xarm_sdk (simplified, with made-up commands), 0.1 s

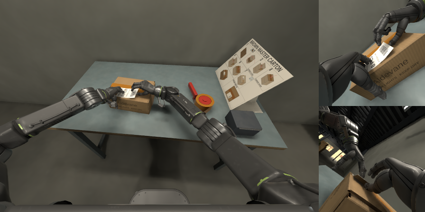R 607 134 129, 18 84 -50, 10 49 86, 21, tips 13 22 104, 20 55 105, 6 56 105, -8 34 55, -18 33 50. L 574 218 103, 25 -12 -96, -95 18 -27, 81, tips 13 11 103, 18 -89 104, 3 -91 105, -11 -90 102, -23 -88 85. Base. Head 0 50. Camera 129 1 574, 64 0 -77, 0 -100 0
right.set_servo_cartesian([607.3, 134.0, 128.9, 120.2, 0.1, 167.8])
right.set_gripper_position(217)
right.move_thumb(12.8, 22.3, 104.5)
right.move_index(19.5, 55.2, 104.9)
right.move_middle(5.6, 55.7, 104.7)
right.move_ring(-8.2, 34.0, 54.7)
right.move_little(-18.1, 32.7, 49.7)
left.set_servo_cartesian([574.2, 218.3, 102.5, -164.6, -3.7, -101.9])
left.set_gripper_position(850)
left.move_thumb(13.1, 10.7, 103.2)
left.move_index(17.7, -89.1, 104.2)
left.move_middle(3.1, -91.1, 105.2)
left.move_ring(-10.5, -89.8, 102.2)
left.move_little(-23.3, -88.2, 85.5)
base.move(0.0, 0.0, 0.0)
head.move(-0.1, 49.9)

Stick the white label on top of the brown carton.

right.set_servo_cartesian([605.5, 123.1, 127.9, 120.3, 0.1, 167.8])
right.set_gripper_position(260)
right.move_thumb(13.4, 18.0, 105.4)
right.move_index(19.5, 54.6, 105.0)
right.move_middle(5.7, 55.8, 104.7)
right.move_ring(-8.2, 34.1, 55.1)
right.move_little(-17.4, 32.9, 49.0)
left.set_servo_cartesian([573.8, 218.6, 97.3, -165.9, -3.9, -101.9])
left.set_gripper_position(772)
left.move_thumb(12.7, 10.4, 103.6)
left.move_index(17.6, -89.3, 104.4)
left.move_middle(3.3, -81.1, 107.2)
left.move_ring(-10.6, -90.4, 102.5)
left.move_little(-23.3, -88.4, 85.8)
base.move(-0.1, 0.0, 0.0)
